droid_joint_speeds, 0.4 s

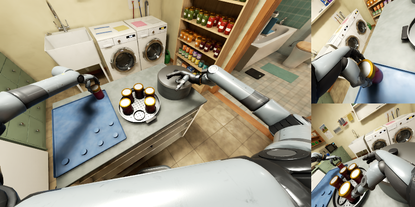R joints 21 63 -24 98 123 -42 11, 585 -187 203, -16 89 -42, 98 18 0, 96, tips 17 -13 122, 29 107 123, 6 107 124, -13 40 67. L joints 61 62 -75 72 83 -35 8, 717 345 110, 0 2 -100, -95 30 0, 65, tips 17 -6 124, 27 -87 125, 6 -88 125, -14 -43 57. Torso joints 739. Camera 121 -12 644, 59 -9 -81, -15 -99 0

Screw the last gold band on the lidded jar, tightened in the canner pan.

[-0.01, 0.00, 0.01, 0.00, 0.01, 0.00, -0.01, 0.00, 0.000, 0.000, 0.000, 0.000, 0.000, 0.000, 0.000, 0.000, 0.000, 0.000, 0.000, 0.000, -0.05, -0.46, 0.73, -0.93, 0.80, -0.84, -2.21, 0.49, 0.000, 0.000, 0.000, 0.000, 0.000, 0.000, 0.000, 0.000, 0.000, 0.000, 0.000, 0.000, 0.002]
